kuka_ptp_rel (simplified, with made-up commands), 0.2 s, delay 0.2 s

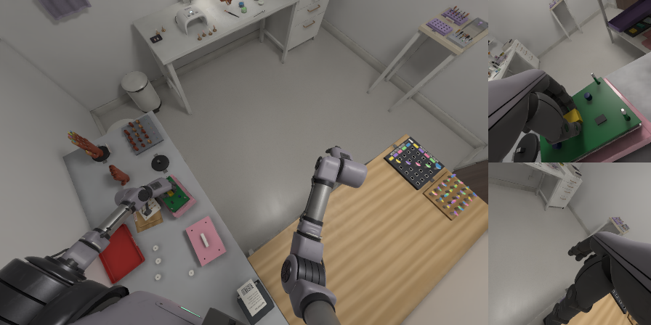R joints 20 -12 81 -12 -64 2, 597 -185 315, 0 0 -100, 100 0 0, 96, tips 15 -12 123, 26 105 124, 5 106 125, -16 106 122, -40 102 103. L joints -25 32 84 68 -30 -53, 265 434 109, 0 -1 -100, -92 40 0, 17, tips 15 -29 124, 22 -61 126, 5 -62 125, -11 -40 59, -27 -38 54. Torso joints 745. Base. Camera 212 21 1052, 34 14 -93, 38 -93 0

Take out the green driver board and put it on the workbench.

L: PTP_REL {A1 -2.86, A2 2.27, A3 4.74, A4 -2.79, A5 0.46, A6 5.81}
L: GRIP(2.2)
L: SET_little({little_x -0.2, little_y -0.8, little_z -1.6})
